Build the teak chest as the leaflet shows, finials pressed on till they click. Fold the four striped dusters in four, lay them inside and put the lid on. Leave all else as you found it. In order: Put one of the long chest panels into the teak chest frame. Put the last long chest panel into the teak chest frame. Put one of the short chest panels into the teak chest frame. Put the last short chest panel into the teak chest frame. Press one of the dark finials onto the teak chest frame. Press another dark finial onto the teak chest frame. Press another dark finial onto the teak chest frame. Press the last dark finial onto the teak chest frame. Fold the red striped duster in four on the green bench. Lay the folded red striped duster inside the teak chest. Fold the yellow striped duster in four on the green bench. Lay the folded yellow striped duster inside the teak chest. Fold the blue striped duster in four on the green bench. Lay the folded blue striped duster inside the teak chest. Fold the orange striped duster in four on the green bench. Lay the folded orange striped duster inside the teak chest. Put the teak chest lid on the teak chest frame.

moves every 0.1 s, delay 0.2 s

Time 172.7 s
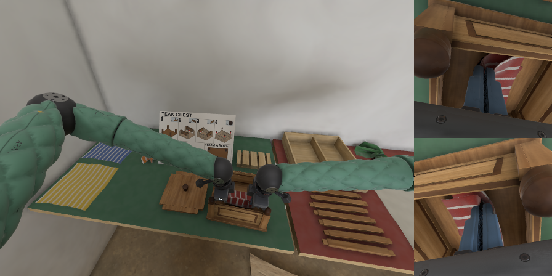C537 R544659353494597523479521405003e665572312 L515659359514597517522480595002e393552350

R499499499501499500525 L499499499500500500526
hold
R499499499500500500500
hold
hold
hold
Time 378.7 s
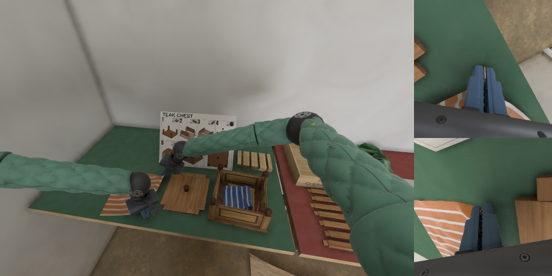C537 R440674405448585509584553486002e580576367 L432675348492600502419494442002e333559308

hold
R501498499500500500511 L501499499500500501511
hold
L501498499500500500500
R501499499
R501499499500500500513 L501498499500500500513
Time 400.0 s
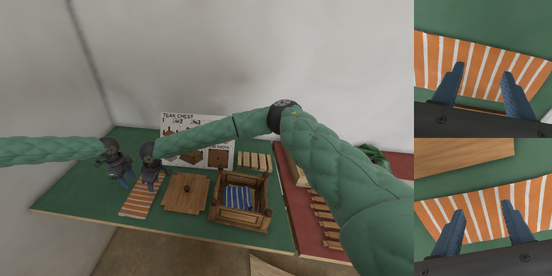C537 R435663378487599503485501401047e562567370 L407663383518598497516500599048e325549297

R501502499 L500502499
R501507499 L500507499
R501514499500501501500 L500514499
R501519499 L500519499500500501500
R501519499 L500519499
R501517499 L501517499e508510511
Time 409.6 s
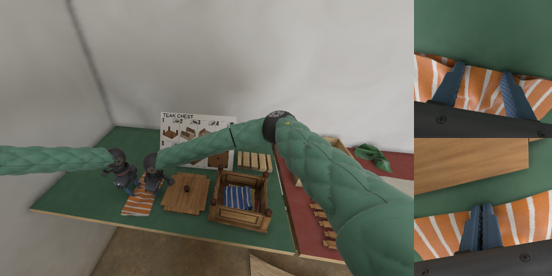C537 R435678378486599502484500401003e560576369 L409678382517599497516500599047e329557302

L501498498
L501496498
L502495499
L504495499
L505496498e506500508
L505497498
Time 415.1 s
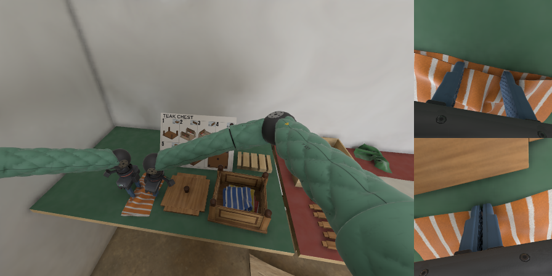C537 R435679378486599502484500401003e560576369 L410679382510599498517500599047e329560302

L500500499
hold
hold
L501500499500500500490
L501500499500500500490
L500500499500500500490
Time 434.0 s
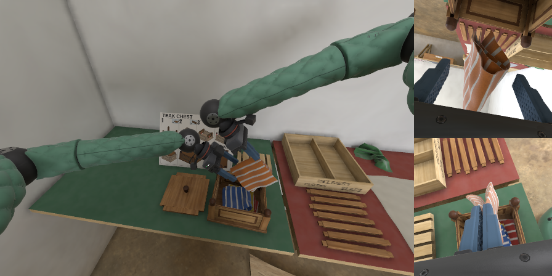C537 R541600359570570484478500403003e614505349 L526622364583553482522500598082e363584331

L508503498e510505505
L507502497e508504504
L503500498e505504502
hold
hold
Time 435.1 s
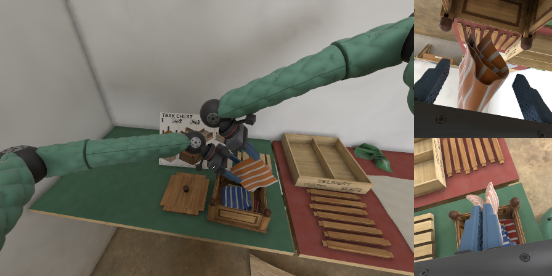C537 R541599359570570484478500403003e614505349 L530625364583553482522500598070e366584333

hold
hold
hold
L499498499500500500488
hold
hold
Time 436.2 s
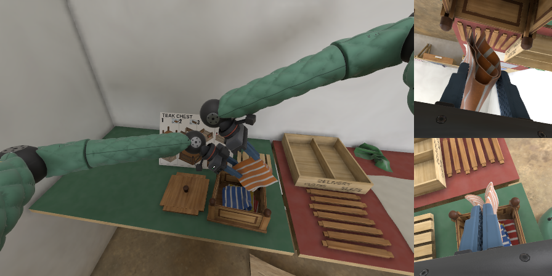C537 R541599359570570484478500403003e614505349 L531624364582553481522500598035e366584333

hold
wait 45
L500498498501500500490
L500498498501500500490
L499498499500500500490
L499499499500500500497
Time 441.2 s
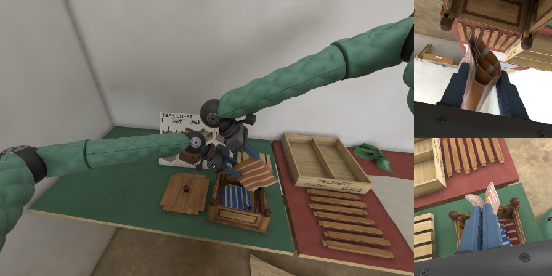C537 R541599359570570484478500403003e614505349 L531624364582554482522500598029e366584333

hold
hold
hold
hold
L499498499500500500490
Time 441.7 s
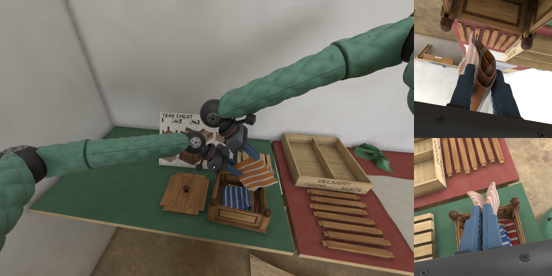C537 R541599359570570484478500403003e614505349 L530624364582554482522500598022e366584333

hold
L500498499500500500497
hold
L499499498500500500503
L499499498
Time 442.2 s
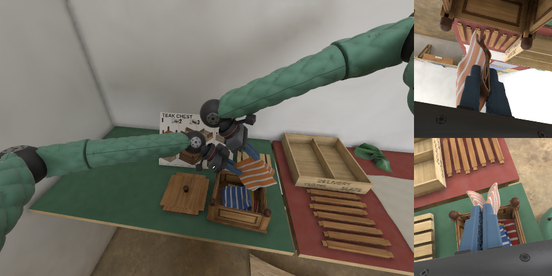C537 R541599359570570484478500403003e614505349 L531624364582554481522500598009e367584333

L499499498500500500495
L500498499500500500494
L499498499500500500494
hold
hold
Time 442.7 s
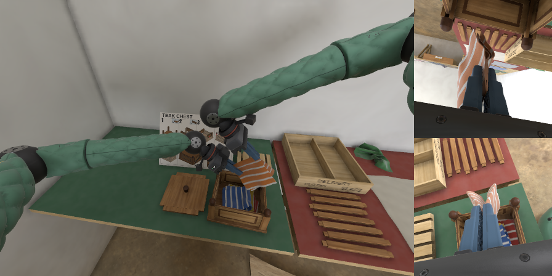C537 R541599359570570484478500403003e614505349 L531624364582554481522500598004e366584333

hold
hold
hold
hold
hold
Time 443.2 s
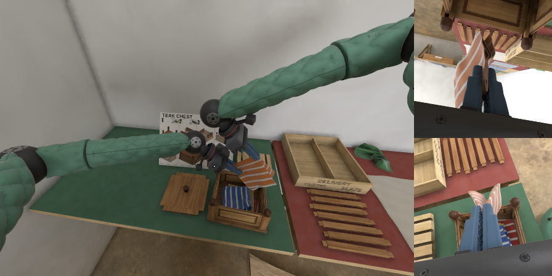C537 R541599359570570484478500403003e614505349 L530624364582554481522500598004e366584333

hold
hold
hold
hold
hold
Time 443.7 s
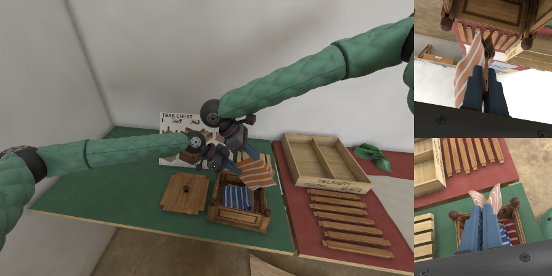C537 R541599359570570484478500403003e614505349 L530624364582554481522500598004e366584333

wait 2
R500500498501500501500 L499499498501500501500
R501501498501500503500 L499500498501500503500
R503503498501500506500 L498500497502500506500
R505505498502500509500 L497501497502500509500
R506506497503500511500 L496502496502500511500
R506507497503500512500 L496502496503500512500e509472511
R505509497503500512500 L495501496503500512500e510470511
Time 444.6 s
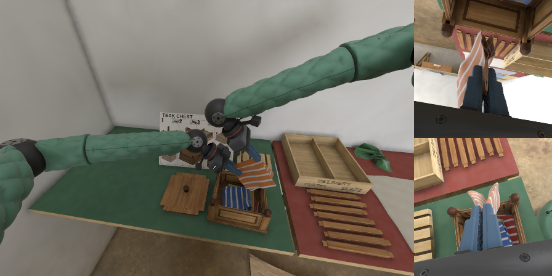C537 R542602358562577486478500403003e623508345 L529625363576562483522500598004e368575336

R505510497503500512500 L494501497503500513500
R504510498503500513500 L493502497503500513500
R503509498503500513500 L494501496503500513500
R502509497503500513500e524513485 L493500497503500513500
R501509496503500513500e523514485 L493500498503500513500
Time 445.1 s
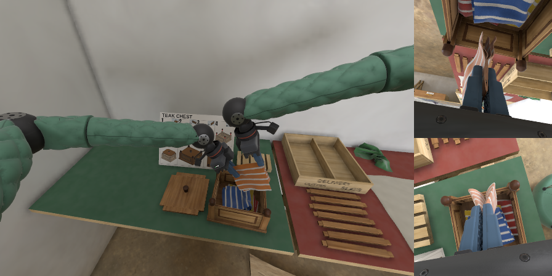C537 R545608358542590490478500402003e639515336 L526627362560579487522500598004e373558341

R500508496503500512500 L493499498503500513500
R500508497502500512500 L493499498503500513500
R500509497502500512500 L494500498502500511500
R499511497502500511500 L494502498502500511500
R499513497503500510500 L495504498502500510500e520486507
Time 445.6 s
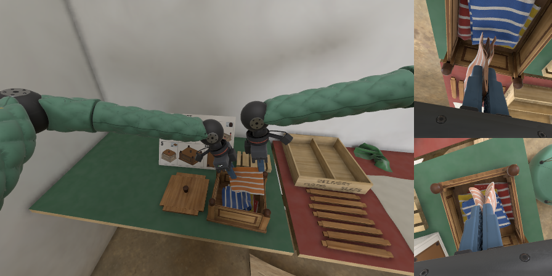C537 R546613357520598495478499402003e652523326 L523628362539591491522500598004e381544345

R499514497503500509500 L496506499503500510500
R499515497502500509500 L496507498502500510500
R500515498502500509500 L496507498502500509500
R500516498502500509500e513515488 L496508498502500509500
R499515497502500509500e510513489 L497507498502500509500
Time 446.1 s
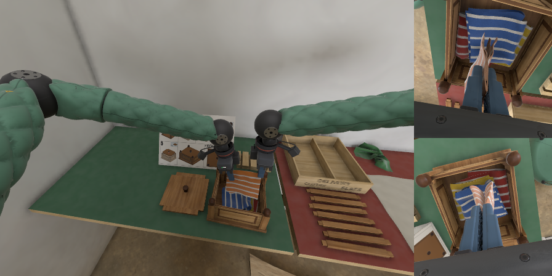C537 R546620356504600499478500402003e659530320 L521631361524597495522500598004e389537348

R499511497502500507500 L497504498502500507500
R499507498501500504500 L498502498501500504500
R498502499500500502500 L498500499501500502500
R498499499
hold
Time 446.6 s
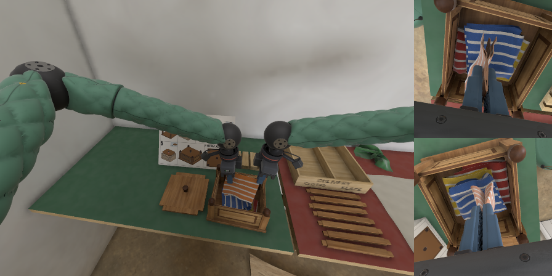C537 R545628355490599502478500402003e664536314 L519634361510599498522500598004e396533350

hold
hold
hold
hold
hold
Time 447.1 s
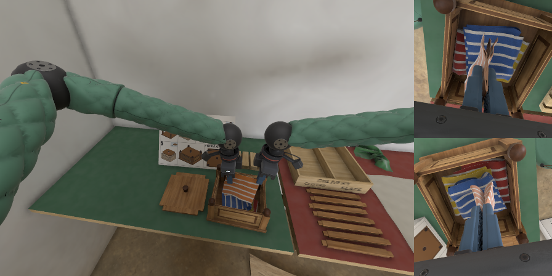C537 R546628355490599502478499402003e665537314 L520634361510599498522500598004e397533350

hold
hold
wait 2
R498499495 L498499494
R497500490 L497500490
R496501485 L496501486
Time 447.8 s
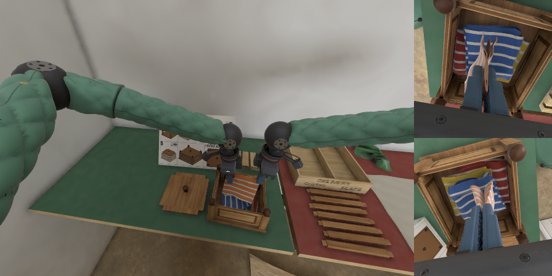C537 R546628355490599502478499402003e665537314 L520634361510599498522500598004e397533350

R495502482 L495502483
R495503482 L495503482e501504501
R495504483 L495504483e502504501
R496506486 L496505486499500500500e501506501
R497508488 L496508488
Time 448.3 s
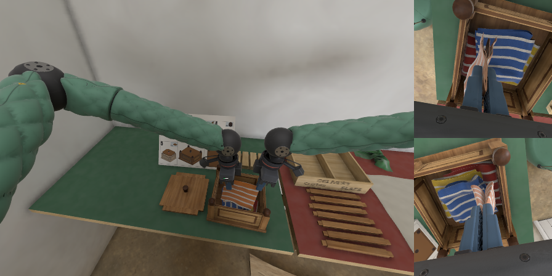C537 R544630348490599502478500402003e665538314 L518637353510599498522500598004e395534350

R497509492498500501500 L497509492498500500500
R498512496497500501500 L498511495497500501500
R500512501496500501500 L500512500497500501500
R501510505497500501500 L501511505497500501500
R501508510497500500500 L501508509497500501500
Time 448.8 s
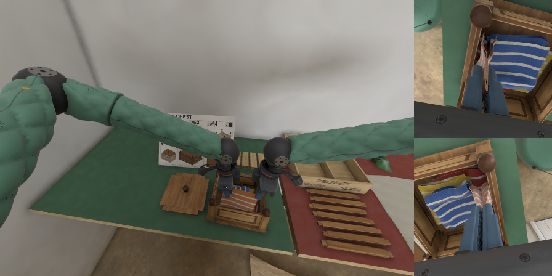C537 R543636344489599499478496402003e664541316 L517642349509599495522503598004e396538351

R501507513498500500500 L501506512498500500500
R502506515498500500500e496499507 L501505514498500500500
R502506514498500501500 L502506514498500500500
R502506514 L503506513498500500500
R502507513498500500500 L502507513498500501500e508511503
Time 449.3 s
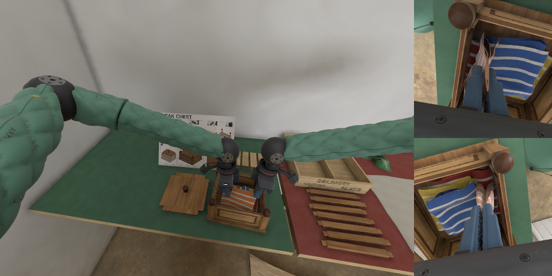C537 R544641351488599493478491403003e663542318 L518647356508599489522509597004e398543351

R502508513497500500500 L502508513498500501500e509511503
R502510512497500501500 L502509512497500500500e509514503
R502511512497500501500 L501510511497500500500
R502510512497500501500 L501509511497500501500
R502510511497501500500 L501510511497500501500
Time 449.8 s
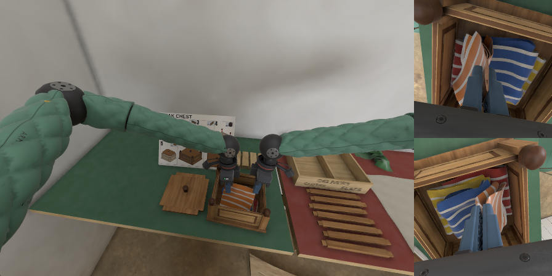C537 R546647358486598489479486403003e660544320 L519652363507598484522514597004e401548352

R502509511497500500500 L502509511498500501500
R501509510 L502509510498500500500
R501508510499500500500 L501508509498500500500
R501507509499500500500 L501507509
R502506508499500500500e493504508 L501506508
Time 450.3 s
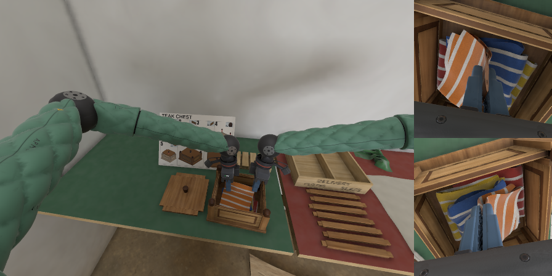C537 R547653365486598484479481404003e658546323 L521658369506598479521519596004e404554353

R502505507e493501508 L501505507499500500500
R501503506499500500500 L501503506
R500502502
hold
hold
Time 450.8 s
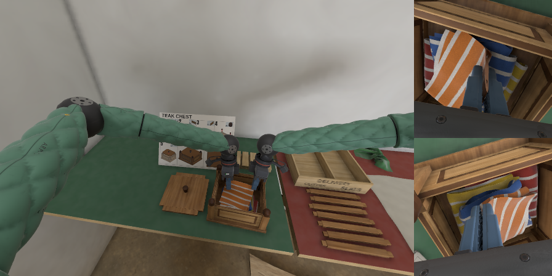C537 R548656369485597482479479405003e656547325 L521662374505597477521521595004e407557353

R499498499
hold
hold
R500498500500499500500 L499499499500498500500
R500498500500498500500 L499499498500497500500
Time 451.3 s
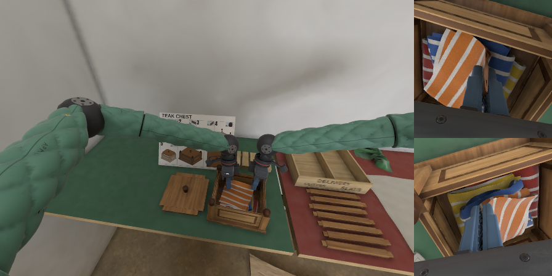C537 R548656369485597482479479405003e656547326 L521662374505597478521521595004e406557353

R500499500500497500500 L499499497500497500500
R500500501500496500500 L500499497500496500500e505502501
R500500501500496500500 L500500497500496500500
R500499500500496500500 L499500497500496500500
R500499500500495500500 L499500497500496500500
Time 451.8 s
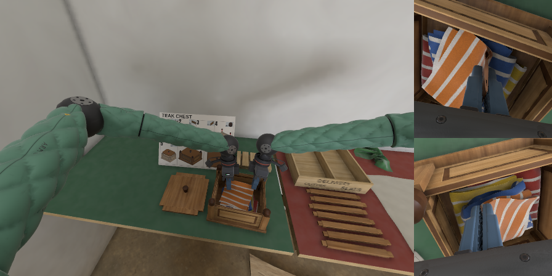C537 R548656370486597481484479404003e656547326 L522662373507597478515521597004e406556353

R499499501500495500500 L499499498501496500500
R499499501500497500500 L499499498501496500500
R500499501500497500500 L499498498500497500500
L500498498
R499498499
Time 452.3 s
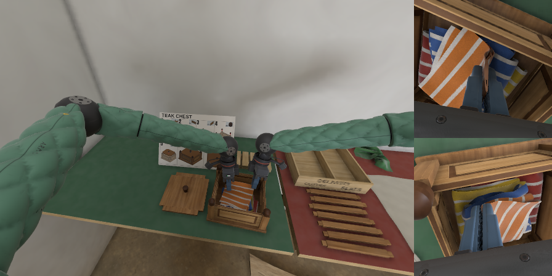C537 R549657371487597480492479403003e655547327 L522662372508597479508520598004e405556353

hold
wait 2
R499498499500500500510 L499499498500499500505
R499498499500500500507
hold
L499498499
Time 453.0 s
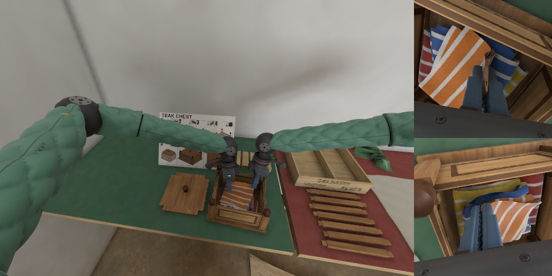C537 R548657371487597480492479403009e655547327 L522662372508597479507521598009e405556353

R500499498500500500508 L499498499500501500508
hold
R499498499
hold
R499498499500500499509 L499499499500499500509
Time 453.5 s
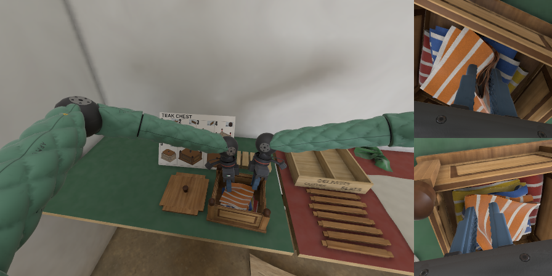C537 R549657371487597480492479403017e655547327 L522662372508597479508521597017e405556353

hold
hold
L500498499
hold
hold
hold
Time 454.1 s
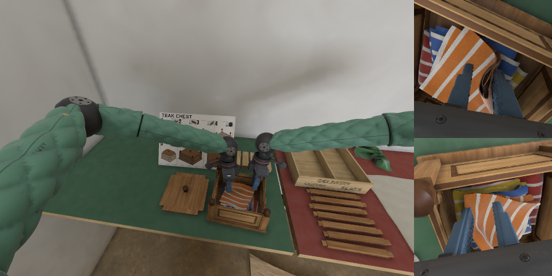C537 R549657371488597480492479403026e654547327 L522662372508597478507521598026e406556353

R499495500 L499495500
R499491500 L499491500
R500488501 L499487501
R500486501e498496502 L500485502
R500486501e497495503 L500484502
R499486502501500500500 L500484501
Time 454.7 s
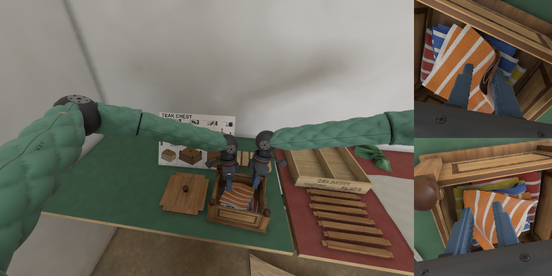C537 R549653372488597480492479403026e655545326 L522658373508597479507521598026e405554353

R499485502 L500484502501501500500
R500486501501501500500 L499484502502501500500
R500484500502501500500 L500481503503501499500e502491500
R500482500504502500500e502495497 L500480503503502499500
R500481499505502499500e501492498 L500480502504503500500
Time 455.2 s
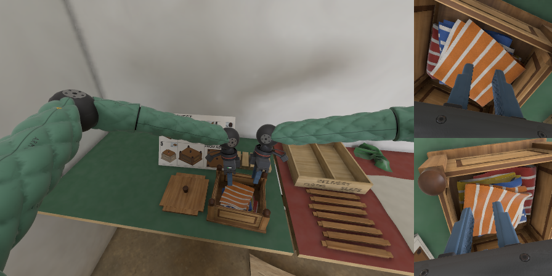C537 R549647374487597481491480402026e657543324 L522651375508598480508519598026e404549353

R499481498505503499500 L500479501505503500500
R498481493506504499500 L499479498506504499500
R498479490507505499500 L498478496507505499500
R497479488507505499500 L498477494507505499500
R497480489506505499500 L498479494507505499500
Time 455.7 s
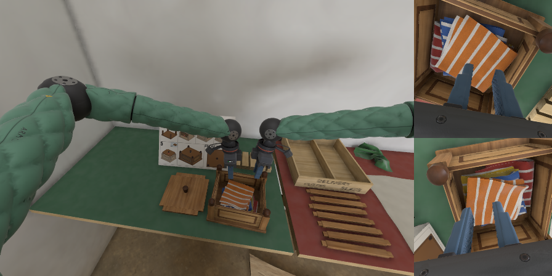C537 R549638373488599490486489402026e659539321 L522642376508599487514511598026e403542352

R497485491505504499500 L498483496506504499500
R498490494504503499500 L499490496503503499500
R499494497 L499495498
hold
hold
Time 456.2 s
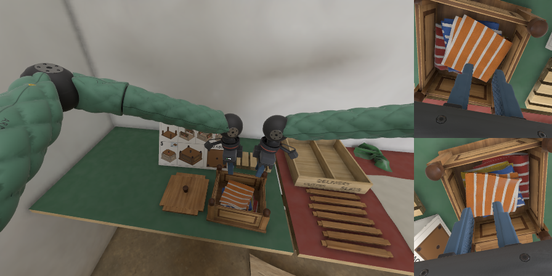C537 R548629369489599503478500403026e663537316 L522632374510600498522500598026e400534351

hold
R500498497 L495498499e501500500
R502498497e499498501 L491498499501499501504e500500500
R505498496 L484498500e495503499
R506497496 L477498501501499502509e489501497
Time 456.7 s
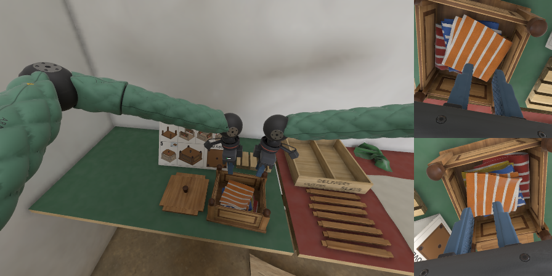C537 R548629368489599502478500402026e663536315 L521632374510600498522500598026e399532350

R508498495 L469499503501498503500e484500495
R510498494 L464499504500497503506e480498493
R513497493 L458500505500497504500
R516497492 L454501505501497504505
R518496491 L454505504501498503500e475503490
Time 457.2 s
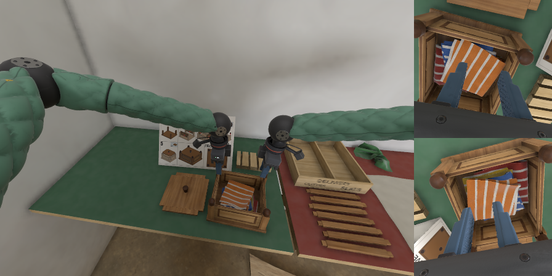C537 R553629366489599502478500402026e668538309 L505632376505600499518500598041e387529346

R519496490 L455512503501499503503e475506490
R522496489 L457518503e477512491
R523497489 L460522503e477515491
R522496490 L467521503e482516493
R521496490500499499500 L473521502e487515495
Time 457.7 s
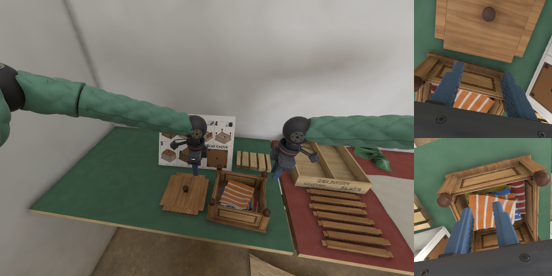C537 R565627362489599502478500403026e676541296 L482639379500600501516499599049e371532340

R519496491 L482519501
R516497492 L488518500500500500503
R514497493 L493520500
R512497493 L496521500
R509497495 L498520499e508514506
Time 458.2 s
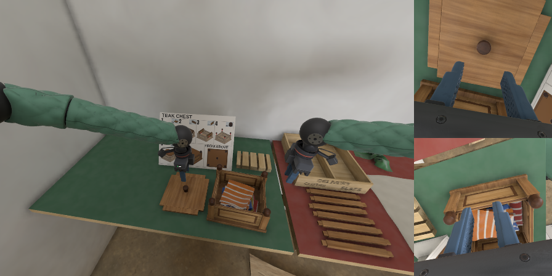C537 R575626357490599502479500402026e682545283 L471650381500600500516500599052e366538338

R507498496 L499519498
R505498496 L499514499
R503498496 L499510499
L499504499
hold
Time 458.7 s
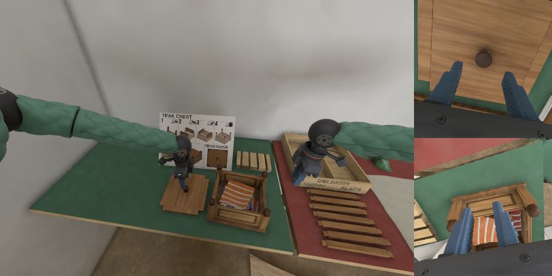C537 R580626355490599502479500402026e684547278 L470660381500600500516500599052e368544339

hold
L499502499500500500497
L499507499500500500495
L499512499
L500515500500500500497
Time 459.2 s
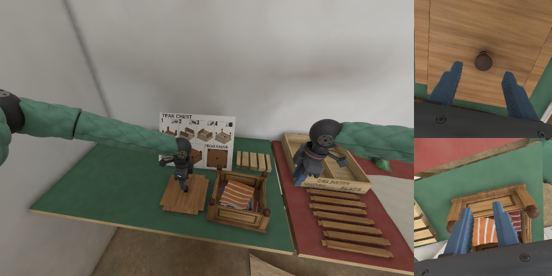C537 R580626355490599502479500402026e684547278 L470663381500600500516500599047e368545339

L500516500e508512505
L499515499e508512505
L499512499e507512504
L499510499500500500496e505510503
L499509499
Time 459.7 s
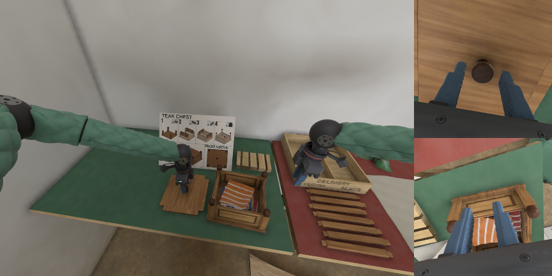C537 R580626355490599502479500402026e684547278 L470672381500600500516500599044e370551340

R500498499 L499506499
L499503499
hold
hold
hold
